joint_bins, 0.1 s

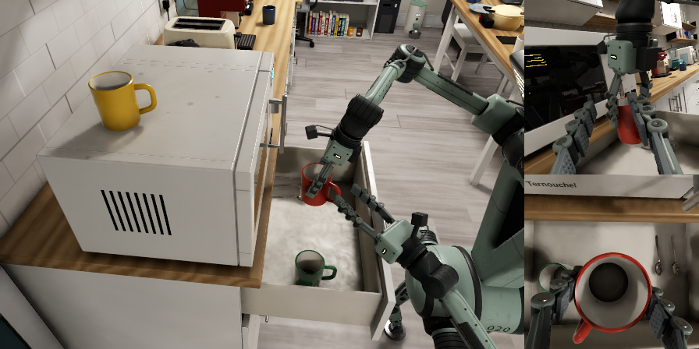R joints 112 19 -94 88 -89 91 80, 617 -23 963, 34 -8 -94, -22 -98 0, 74. L joints 19 52 -19 134 -132 19 16, 544 89 1020, 69 -70 16, -71 -70 1, 45. Torso joints 279. Camera 684 713 1631, 7 -74 -67, -99 -11 1

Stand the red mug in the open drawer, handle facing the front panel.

122 131 126 135 122 119 119 142 149 139 121 122 149 132 126 100 128
